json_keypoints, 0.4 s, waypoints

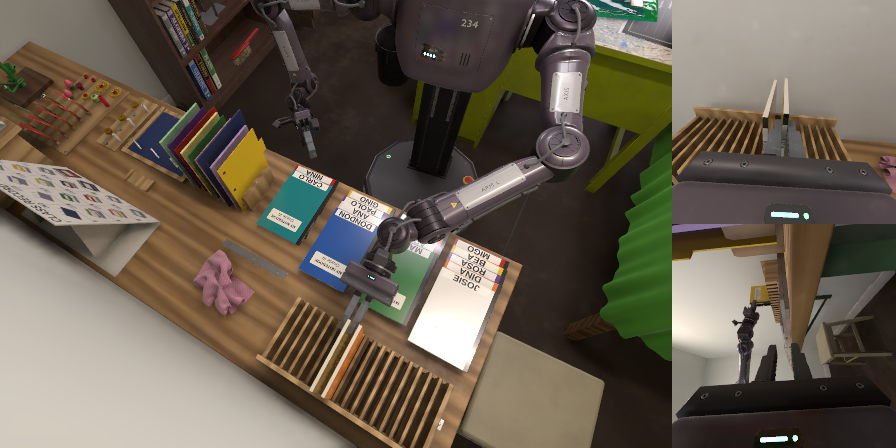R 342 -315 13, 78 62 0, 0 1 -100, 20. L 817 14 190, 97 -11 -20, -11 -99 0, 6. Base. Camera 929 99 950, -37 -23 -90, -40 92 -8
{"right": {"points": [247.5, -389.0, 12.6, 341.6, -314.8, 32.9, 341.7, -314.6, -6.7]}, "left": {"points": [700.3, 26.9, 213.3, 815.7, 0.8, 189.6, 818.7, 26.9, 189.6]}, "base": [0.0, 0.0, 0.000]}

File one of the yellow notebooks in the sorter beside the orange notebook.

{"right": {"points": [248.4, -389.3, 13.0, 342.6, -315.1, 33.4, 342.6, -314.8, -6.2]}, "left": {"points": [700.6, 27.3, 204.7, 814.8, -6.7, 179.6, 819.6, 34.3, 179.6]}, "base": [-0.3, -0.2, 0.000]}
